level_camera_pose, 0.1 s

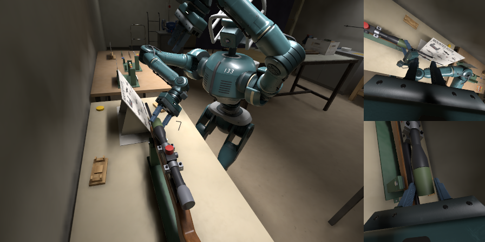R -73 414 600, -44 54 -72, -60 -77 -20, 49. L -19 120 650, -51 86 9, -45 -35 82, 30. Base. Camera 629, 4 55 83, 100 -7 0
R482604400456554428440423480049 L495530413449586509455465582030 B500500500

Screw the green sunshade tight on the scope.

R482604400455552428441422480009
